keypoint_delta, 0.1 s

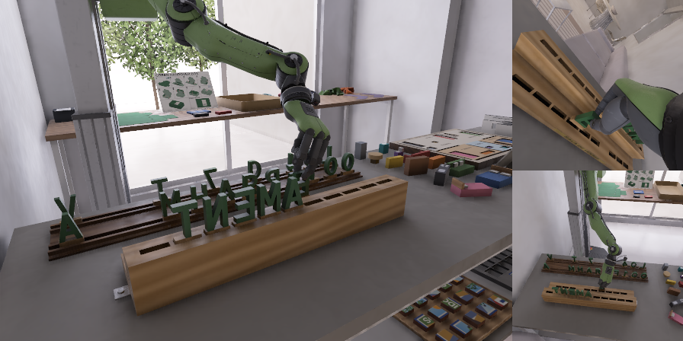R 86 210 602, -28 94 -19, 49 -3 -87, 1, tips 15 36 124, 16 58 125, 6 44 72, -10 40 63. Base. Camera 321, -1 32 95, 100 3 0

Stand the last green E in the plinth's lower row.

R500500500502500496497500504t500502499i500497499m500500500r500500500 B500500500
